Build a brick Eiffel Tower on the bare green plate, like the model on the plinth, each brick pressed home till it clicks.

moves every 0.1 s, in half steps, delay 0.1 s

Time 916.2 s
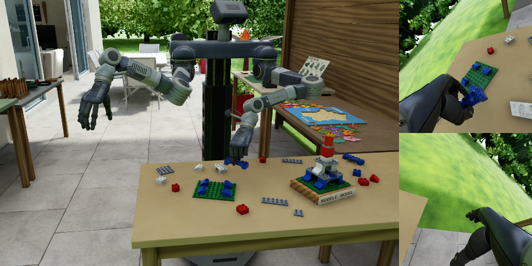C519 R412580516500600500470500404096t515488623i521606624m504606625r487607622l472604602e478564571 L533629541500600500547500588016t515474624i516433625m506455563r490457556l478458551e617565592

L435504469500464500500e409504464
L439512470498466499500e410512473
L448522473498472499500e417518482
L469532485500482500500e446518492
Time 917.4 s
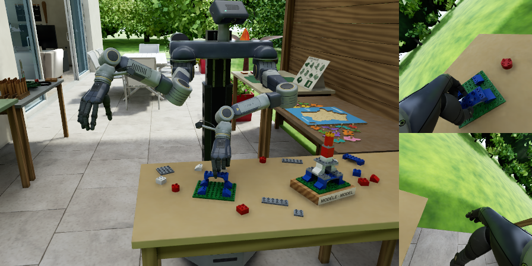C519 R412580516500600500470500404096t515488623i521606624m504606625r487607622l472604602e478564571 L516638533500600500517500599015t515474624i516433625m506455563r490457556l478458551e594571586

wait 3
L504496501
hold
L501498503
hold
L501500503
L503506499
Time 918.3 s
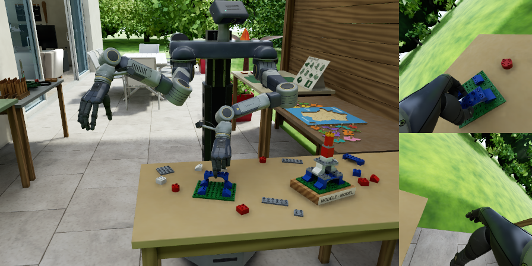C519 R412580516500600500470500404096t515488623i521606624m504606625r487607622l472604602e478564571 L516638533500600500517500599015t515474624i516433625m506455563r490457556l478458551e594570586

L503512497500502500500
L503514499
L502512501
L501506504
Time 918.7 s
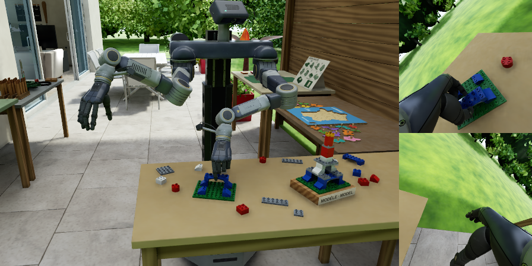C519 R412580516500600500470500404096t515488623i521606624m504606625r487607622l472604602e478564571 L517640532500600500518500598015t515474624i515433625m506455563r490457556l478458551e594572586

L500502506
L501502503
L502504501
hold
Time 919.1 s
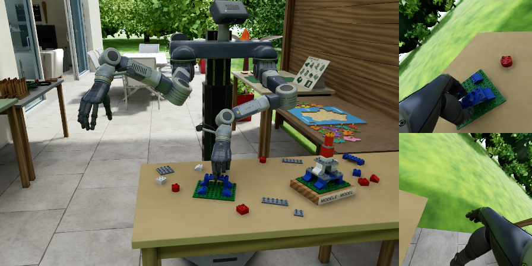C519 R412580516500600500470500404096t515488623i521606624m504606625r487607622l472604602e478564571 L516641532500600500518500598015t515474624i515433625m506455563r490457556l478458551e594572586

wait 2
Lt500494499i501506499
L504500501t500499500i500500501
L504498501t500502500i500498500
L502496501t500502500i500498500
L501486503t500502500
L501476503498498499500t500494499i500506499m500501511r500503510l501503508
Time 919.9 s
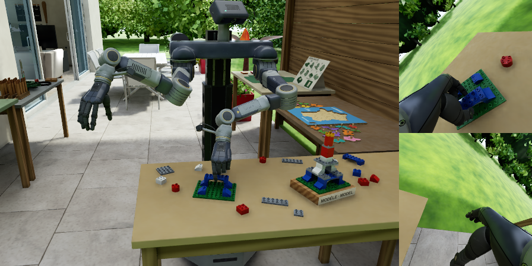C519 R412580516500600500470500404096t515488623i521606624m504606625r487607622l472604602e478564571 L517640532500600500518500598019t515477624i515430625m506455563r490457556l478458551e594572586

L501474503t502477494i503522493m500501509r500503508l501503507
L499478502t504464486i506535485m500500504r500501504l501501503e499486497
L501486503497500501500t499500502i499500502m500500504r500500504l500500503e501490498
L501496503t499509505i498490506m500500503e502500501
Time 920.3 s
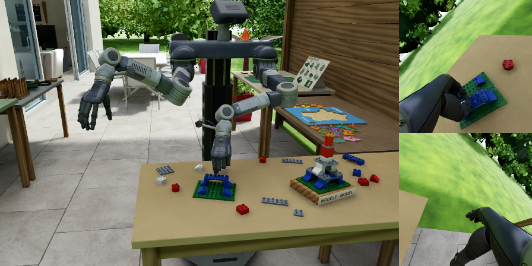C519 R412580516500600500470500404096t515488623i521606624m504606625r487607622l472604602e478564571 L516636532500600499517501599000t517459619i517449620m506456570r490459563l479460557e594570586

L501502503496500501500i499492505e502502501
L501502503494500500500t500500501i500500501
Lt501487496i502513495m500500499r500500499l500500499
Lt503472489i505527488m500500497r500500497l501500497
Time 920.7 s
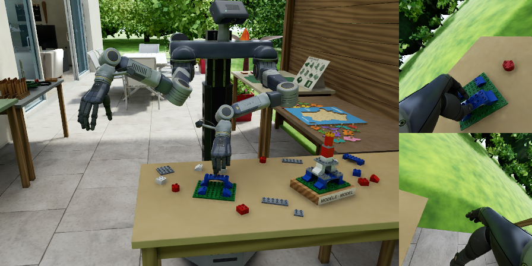C519 R412580516500600500470500404096t515488623i521606624m504606625r487607622l472604602e478564571 L516636532500600496517504598000t516464624i516444625m506457574r490459566l478461560e595570586

L503502503t500496499i500503499m499500500r500500499l501500500
Lt500497500i500502500m500500497r500500497l501500497
L501504503t499504501i499496502m500500497r500500497
L499506502499500502500t499505501i499494502m500500502r500500502l500500502
